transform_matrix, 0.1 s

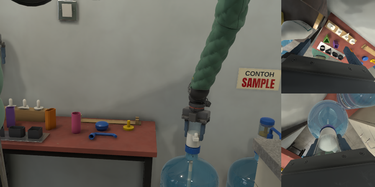R 375 -860 785, -1 0 -100, -76 -65 0, 58. L 739 -12 1059, 0 0 -100, 0 -100 0, 110. Camera -591 -287 1238, 92 -30 -24, -30 -95 5
right matrix: 0.651 -0.759 -0.006 0.375 -0.759 -0.651 0.002 -0.860 -0.005 0.003 -1.000 0.785; gripper: 0.058
left matrix: 1.000 0.001 -0.001 0.739 0.001 -1.000 0.000 -0.012 -0.001 0.000 -1.000 1.059; gripper: 0.110

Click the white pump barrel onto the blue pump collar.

right matrix: 0.651 -0.759 0.001 0.374 -0.759 -0.651 -0.002 -0.859 0.002 0.001 -1.000 0.767; gripper: 0.048
left matrix: 1.000 0.001 -0.001 0.739 0.001 -1.000 0.001 -0.013 -0.001 -0.001 -1.000 1.058
